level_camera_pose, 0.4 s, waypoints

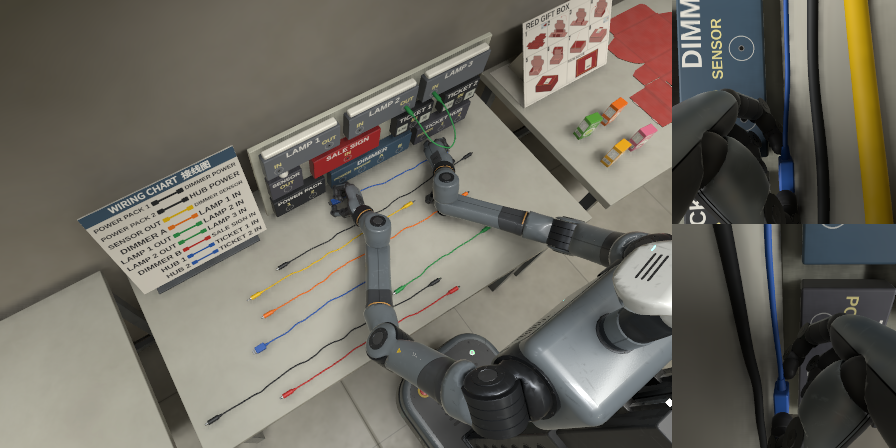R 350 1272 865, 55 59 59, -59 -23 77, 17, tips 16 24 108, 26 70 109, 6 44 75, -13 40 66. L -7 1272 687, -77 59 25, -15 21 -96, 18, tips 16 -22 107, 26 -71 109, 6 -44 75, -13 -40 67. Base. Camera 1279, 0 90 43, 100 0 0
R588818466555559559441477577017t500500500i500500500m500500500r500500500 L498818422423559525485521404018t500500500i500500500m500500500r500500500 B500500500

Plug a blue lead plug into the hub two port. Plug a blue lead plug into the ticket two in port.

R587819466554559559441477577010t502504500i500494500 L498819422423558526485522404012t502496501i500506500
